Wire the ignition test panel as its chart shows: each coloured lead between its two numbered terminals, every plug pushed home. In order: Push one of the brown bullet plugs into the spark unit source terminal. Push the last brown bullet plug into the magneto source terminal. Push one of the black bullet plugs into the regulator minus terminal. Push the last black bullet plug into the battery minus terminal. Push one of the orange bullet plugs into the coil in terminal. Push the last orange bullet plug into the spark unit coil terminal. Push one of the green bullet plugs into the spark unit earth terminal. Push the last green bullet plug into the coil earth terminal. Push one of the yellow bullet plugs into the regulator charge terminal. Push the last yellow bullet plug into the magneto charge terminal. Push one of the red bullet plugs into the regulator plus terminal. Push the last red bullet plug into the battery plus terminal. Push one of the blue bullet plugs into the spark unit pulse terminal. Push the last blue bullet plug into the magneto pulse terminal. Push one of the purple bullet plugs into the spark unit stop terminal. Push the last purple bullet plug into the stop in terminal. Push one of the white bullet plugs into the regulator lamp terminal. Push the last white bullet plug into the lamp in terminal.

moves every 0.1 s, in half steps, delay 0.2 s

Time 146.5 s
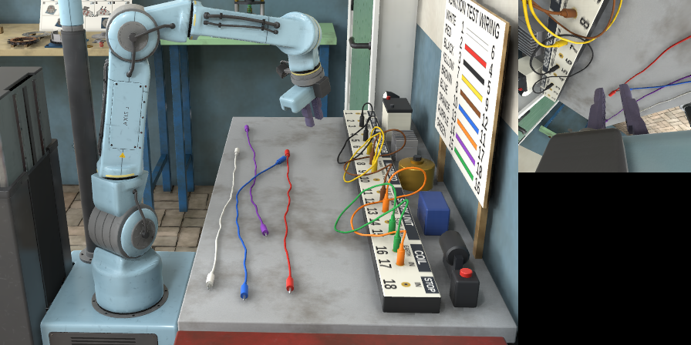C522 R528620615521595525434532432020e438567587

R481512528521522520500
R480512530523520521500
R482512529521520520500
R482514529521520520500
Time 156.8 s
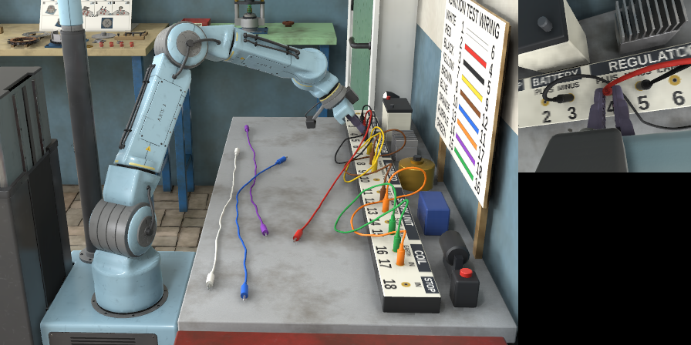C522 R561642662567574497496500400011e455584631

R500500500
R500498500
hold
hold
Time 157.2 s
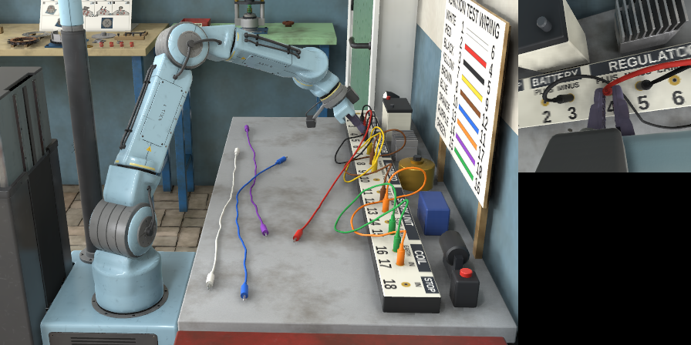C522 R561642662566575497496500400011e456584630

R500496500500500500510
hold
hold
hold
R499502502
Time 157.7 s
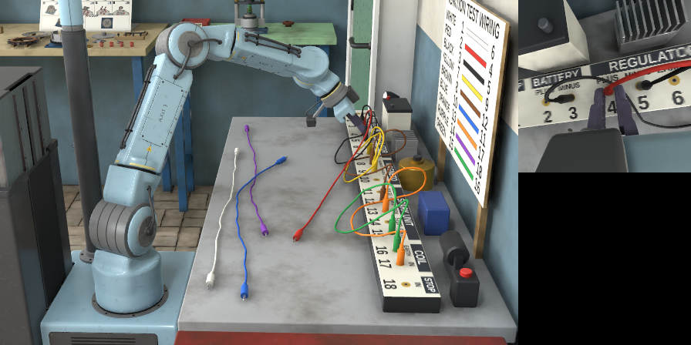C522 R561642662566575497496500400018e456583630

R495502504
R490498506
R482490504
R470476502
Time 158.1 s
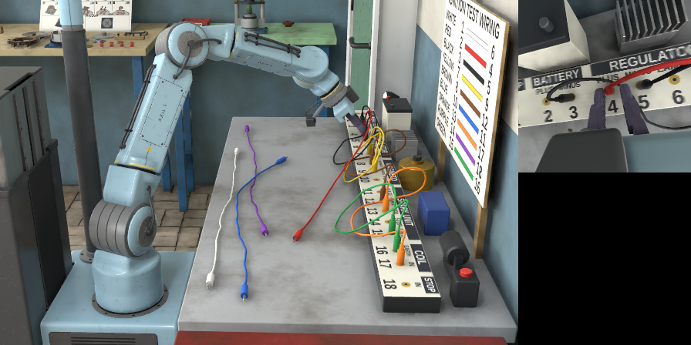C522 R561642662566575497496500400021e455583630

R456458502
R447442502497496505500
R443432501492492511500
R440430489488486519500
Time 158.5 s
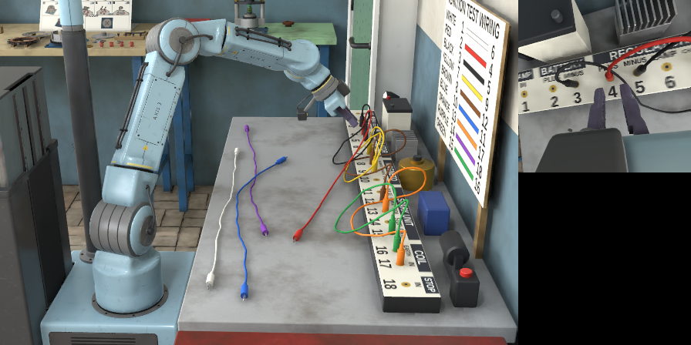C522 R554637663566575497496500400021e450580628

R441436471484484526500
R450450449483482527500
R459472431483482527500
R469488413482482526500
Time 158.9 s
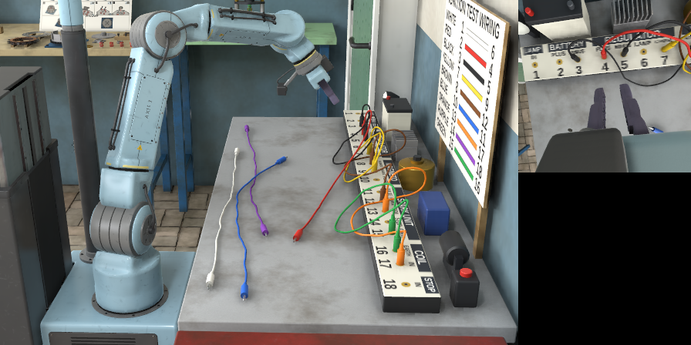C522 R541622660556583496506492401021e444575618

R478500409482482526500
R480506408482482529500
R481508407482482529500
R481506407483482527500
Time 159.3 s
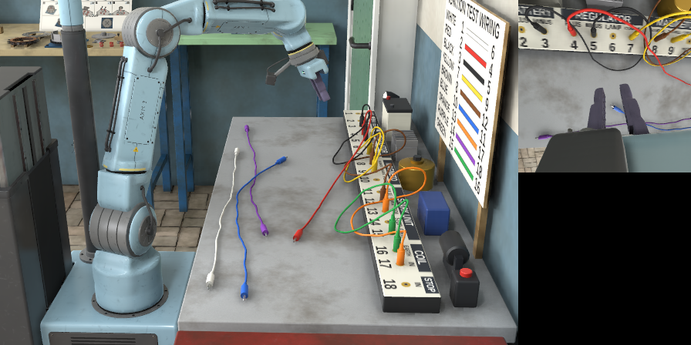C522 R534618643539591491522482404021e443571607

R482506409482482526500
R483506407482482526500e500498487
R483506407483482527500
R482506409483482527500
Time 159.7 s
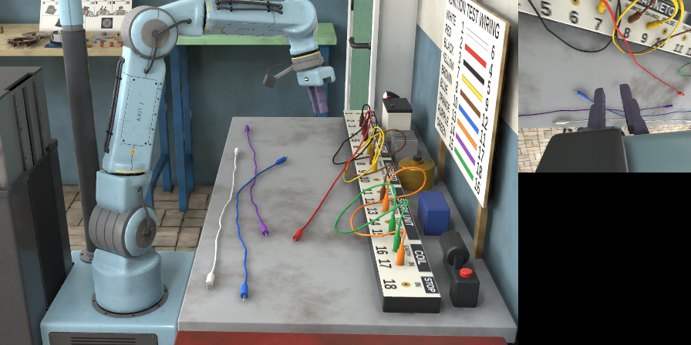C522 R530620623522596483540476411021e443569600

R482506409482482526500
R480506408482482526500
R480506408484482526500
R482504409484482526500
